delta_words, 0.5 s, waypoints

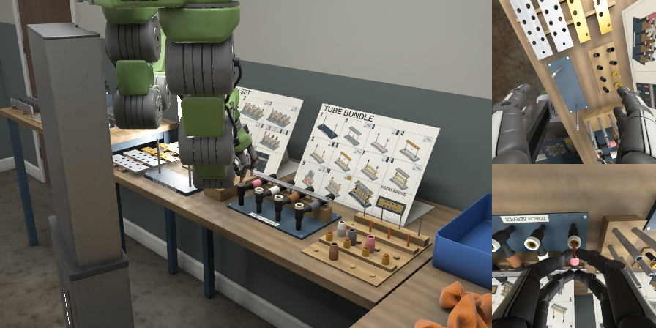R -6 553 1413, 24 94 26, -71 -1 71, 2, tips 18 -8 147, 18 10 147, -18 7 146, -18 -7 146. L -257 460 1661, 0 100 0, 92 0 40, 126, tips 18 74 147, 18 -74 147, -18 -74 147, -18 74 147. Base. Camera 1529, 0 35 93, 100 0 0

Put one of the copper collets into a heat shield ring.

R down 14 tipaway 0 close 2t500503499i500496499m500498499r500502499 L right 0 B500500500
